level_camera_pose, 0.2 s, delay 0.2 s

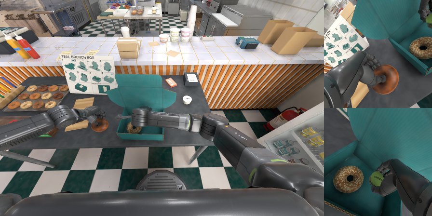R -111 569 366, 0 100 5, -5 -5 100, 38, tips 15 18 124, 21 72 126, 4 71 125, -12 65 122, -28 68 109. L -361 549 344, 1 100 2, -16 2 -99, 25, tips 15 -26 124, 21 -66 125, 3 -65 125, -12 -61 121, -27 -63 109. Base. Head -1 51. Camera 656, 0 78 62, 100 0 0
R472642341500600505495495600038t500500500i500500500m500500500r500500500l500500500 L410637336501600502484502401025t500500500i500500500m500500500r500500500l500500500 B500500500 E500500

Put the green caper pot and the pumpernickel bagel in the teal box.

R472657342500600505495495600023t501514498i499492499m500496499r500501500l500501500 L410637336501600502484502401010t500488497i500507498m500504499 E501500
